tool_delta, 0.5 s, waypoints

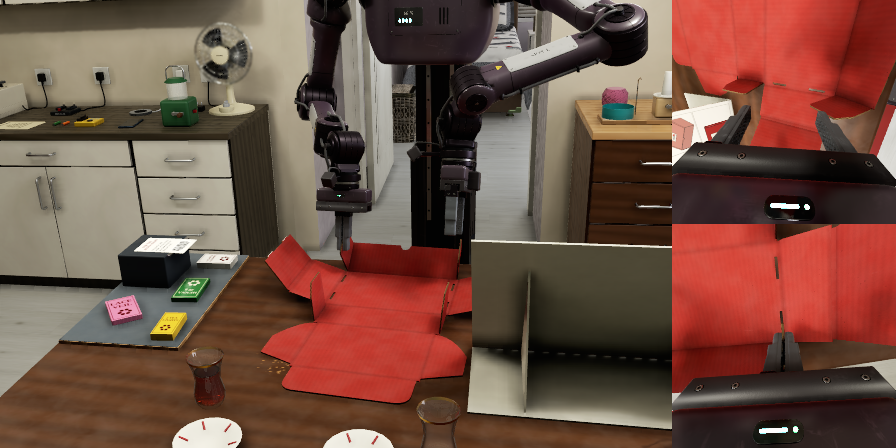R -15 585 1416, -7 97 -24, -96 1 29, 2. L 204 517 1305, -10 94 -33, 28 34 90, 84. Base. Camera 658, -2 35 93, 100 5 0

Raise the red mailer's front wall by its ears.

R519502522499456500498 L500500500 B500500500
